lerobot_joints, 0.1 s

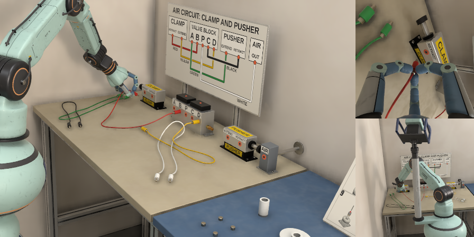R joints -39 47 86 95 -30 -12, 597 360 58, 69 -1 -72, 38 -84 38, 9, tips 0 -13 132, 9 5 132, -11 6 132. Torso joints 278. Base. Camera -370 -1398 671, 53 78 -34, 83 -55 4
{"j1.pos": -38.9, "j2.pos": 47.4, "j3.pos": 85.8, "j4.pos": 95.3, "j5.pos": -30.2, "j6.pos": -11.8, "grip.pos": 6, "thumb_x.pos": 0.0, "thumb_y.pos": -13.4, "thumb_z.pos": 131.6, "index_x.pos": 9.3, "index_y.pos": 5.3, "index_z.pos": 131.8, "middle_x.pos": -11.3, "middle_y.pos": 5.7, "middle_z.pos": 131.7, "t1.pos": 278.1, "forward.pos": 0.0, "left.pos": 0.0, "turn_left.pos": 0.0}

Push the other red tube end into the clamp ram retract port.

{"j1.pos": -40.4, "j2.pos": 50.2, "j3.pos": 85.6, "j4.pos": 82.6, "j5.pos": -36.4, "j6.pos": 5.8, "grip.pos": 0, "thumb_x.pos": 0.0, "thumb_y.pos": -10.7, "thumb_z.pos": 129.5, "index_x.pos": 6.8, "index_y.pos": 2.8, "index_z.pos": 129.8, "middle_x.pos": -7.4, "middle_y.pos": 2.8, "middle_z.pos": 128.6, "t1.pos": 278.1, "forward.pos": -0.1, "left.pos": 0.0, "turn_left.pos": 0.0}
